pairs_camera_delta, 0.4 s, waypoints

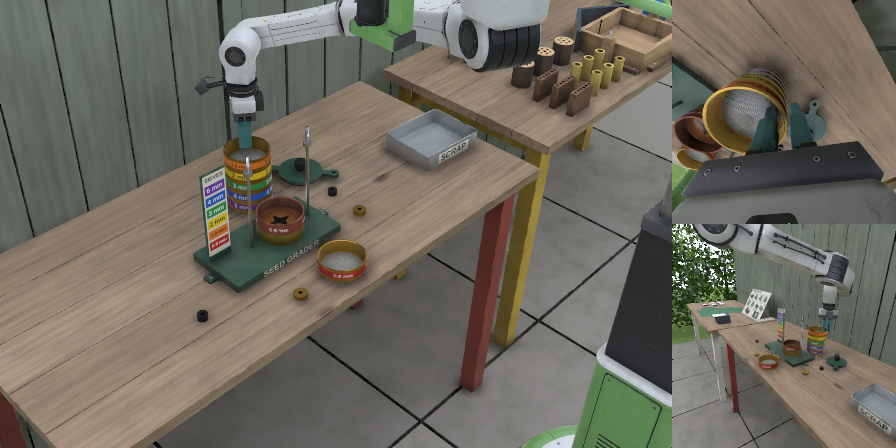R -208 -194 1964, -2 79 61, -17 -61 78, 20. Base. Camera 1201, 1 -79 -62

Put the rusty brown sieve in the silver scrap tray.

position x=+7 y=-25 z=-30 rotation rx=+0.1 ry=-4.1 rz=-3.3 | base forward=+0 left=+0 turn_left=+0.0
